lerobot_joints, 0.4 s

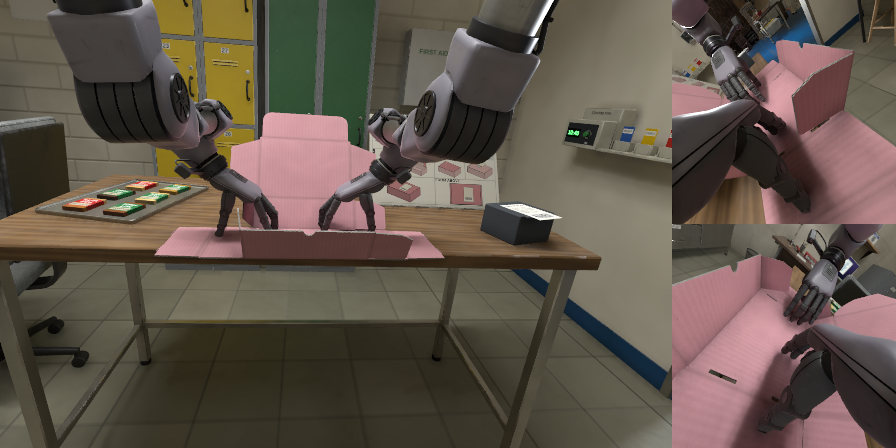R joints 14 -7 75 31 -84 -84, 467 -103 822, 1 3 -100, 12 99 3, 94, tips 15 -7 124, 25 101 125, 5 103 126, -16 104 122, -39 100 104. L joints 16 -5 72 34 -88 -92, 458 125 815, 2 -3 -100, 4 100 -3, 96, tips 15 9 124, 26 -104 125, 5 -104 125, -16 -104 121, -39 -101 104. Torso joints 584. Base. Camera -268 18 1097, 94 -12 -33, -10 -99 6
{"right_j1.pos": 14.4, "right_j2.pos": -7.3, "right_j3.pos": 75.0, "right_j4.pos": 31.2, "right_j5.pos": -83.9, "right_j6.pos": -83.7, "right_grip.pos": 98, "right_thumb_x.pos": 15.1, "right_thumb_y.pos": -6.7, "right_thumb_z.pos": 124.4, "right_index_x.pos": 25.4, "right_index_y.pos": 100.7, "right_index_z.pos": 125.4, "right_middle_x.pos": 5.0, "right_middle_y.pos": 103.1, "right_middle_z.pos": 125.7, "right_ring_x.pos": -15.9, "right_ring_y.pos": 103.6, "right_ring_z.pos": 121.5, "right_little_x.pos": -39.3, "right_little_y.pos": 100.3, "right_little_z.pos": 104.1, "left_j1.pos": 15.8, "left_j2.pos": -4.6, "left_j3.pos": 72.4, "left_j4.pos": 34.2, "left_j5.pos": -88.3, "left_j6.pos": -92.4, "left_grip.pos": 100, "left_thumb_x.pos": 14.8, "left_thumb_y.pos": 9.1, "left_thumb_z.pos": 123.7, "left_index_x.pos": 25.7, "left_index_y.pos": -103.8, "left_index_z.pos": 125.0, "left_middle_x.pos": 5.0, "left_middle_y.pos": -103.9, "left_middle_z.pos": 125.3, "left_ring_x.pos": -15.9, "left_ring_y.pos": -104.0, "left_ring_z.pos": 121.5, "left_little_x.pos": -39.5, "left_little_y.pos": -101.0, "left_little_z.pos": 103.8, "t1.pos": 584.3, "forward.pos": 0.0, "left.pos": 0.0, "turn_left.pos": 0.0}

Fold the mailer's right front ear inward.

{"right_j1.pos": 8.9, "right_j2.pos": -3.6, "right_j3.pos": 86.2, "right_j4.pos": 37.1, "right_j5.pos": -85.2, "right_j6.pos": -70.7, "right_grip.pos": 92, "right_thumb_x.pos": 15.3, "right_thumb_y.pos": -6.6, "right_thumb_z.pos": 124.6, "right_index_x.pos": 25.3, "right_index_y.pos": 99.3, "right_index_z.pos": 124.5, "right_middle_x.pos": 5.0, "right_middle_y.pos": 99.9, "right_middle_z.pos": 125.6, "right_ring_x.pos": -15.9, "right_ring_y.pos": 99.6, "right_ring_z.pos": 121.5, "right_little_x.pos": -39.1, "right_little_y.pos": 97.0, "right_little_z.pos": 105.7, "left_j1.pos": 15.2, "left_j2.pos": -5.5, "left_j3.pos": 71.1, "left_j4.pos": 31.2, "left_j5.pos": -87.4, "left_j6.pos": -92.3, "left_grip.pos": 99, "left_thumb_x.pos": 17.9, "left_thumb_y.pos": 11.3, "left_thumb_z.pos": 122.9, "left_index_x.pos": 25.6, "left_index_y.pos": -103.8, "left_index_z.pos": 125.2, "left_middle_x.pos": 5.0, "left_middle_y.pos": -102.0, "left_middle_z.pos": 127.6, "left_ring_x.pos": -15.5, "left_ring_y.pos": -104.1, "left_ring_z.pos": 121.4, "left_little_x.pos": -39.6, "left_little_y.pos": -101.1, "left_little_z.pos": 103.7, "t1.pos": 583.6, "forward.pos": -0.2, "left.pos": 0.0, "turn_left.pos": 0.0}
